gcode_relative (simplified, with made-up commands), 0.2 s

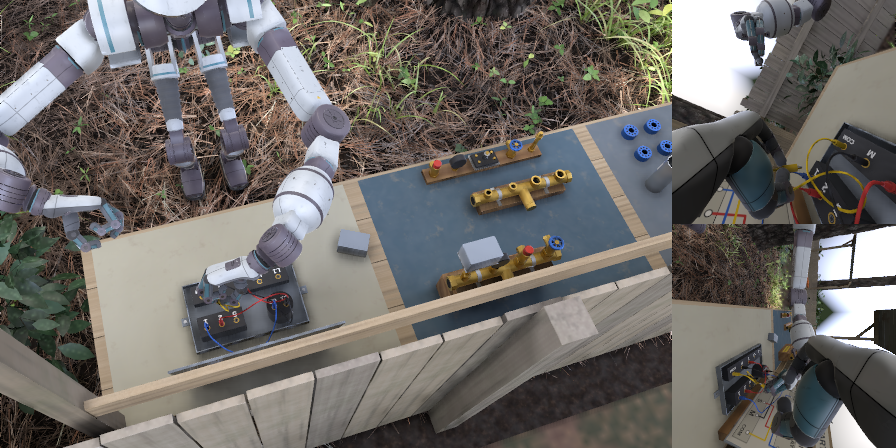R 802 -301 289, 75 30 -60, -35 94 3, 13, tips 24 35 133, 26 81 135, 9 55 92. L 975 -82 147, 42 -36 -84, 22 93 -28, 0, tips 25 -43 134, 27 -68 136, 9 -56 79. Base. Camera 1549 -33 1701, -41 18 -89, 29 96 6

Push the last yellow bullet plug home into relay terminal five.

T1 G91 G1 X0.0 Y0.0 Z0.0 A0.0 B0.0 C0.0 S12.3
T2 G91 G1 X11.7 Y13.9 Z-10.2 A1.6 B-9.6 C-8.8 S0.2
T2 M100 (index) 0.6 -1.0 0.1
